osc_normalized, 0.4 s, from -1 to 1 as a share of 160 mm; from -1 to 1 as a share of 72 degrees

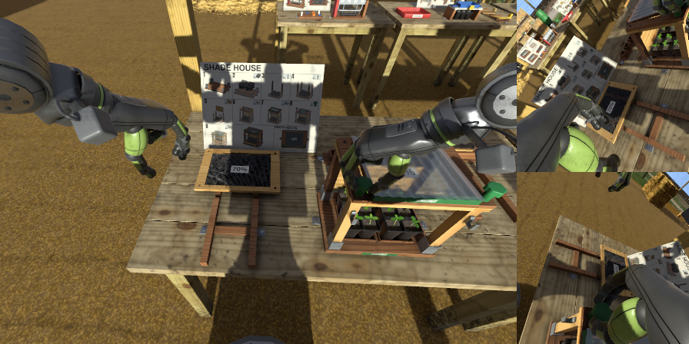R 386 -181 270, -2 0 -100, 39 92 -1, 19, tips 15 29 124, 23 61 124, 6 65 124, -10 40 58, -21 40 53. L 384 175 318, 2 3 -100, -81 58 1, 44, tips 16 -17 124, 24 -76 125, 6 -76 125, -10 -40 66, -21 -39 60. Base. Head 2 48. Camera 101 2 608, 67 3 -74, 4 -100 0

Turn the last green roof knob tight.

[0.010, -0.001, 0.008, -0.015, 0.004, -0.497, 0.91, 0.000, 0.000, 0.000, 0.000, 0.000, 0.000, 0.000, 0.000, 0.000, -0.006, 0.005, -0.002, 0.000, 0.000, 0.000, -0.001, 0.005, 0.000, 0.000, 0.000, 0.000, 0.08, 0.000, 0.000, 0.000, 0.000, 0.000, 0.000, 0.000, 0.000, 0.000, 0.000, 0.000, 0.000, 0.000, 0.000, 0.000, 0.000, 0.000, 0.000, 0.000, 0.000]
